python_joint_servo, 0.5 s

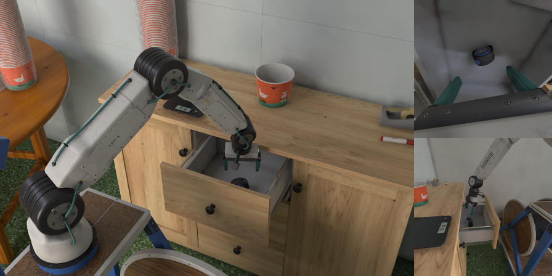R joints 115 51 93 25 27 -69, -13 -669 715, 10 -25 -96, 93 38 0, 101. Camera -562 594 1948, 37 -69 -62, -89 -45 -3
arm.servo_j([2.004, 0.894, 1.632, 0.444, 0.472, -1.205])
arm.gripper.move(0.101)

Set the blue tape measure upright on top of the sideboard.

arm.servo_j([2.004, 0.923, 1.623, 0.463, 0.451, -1.226])
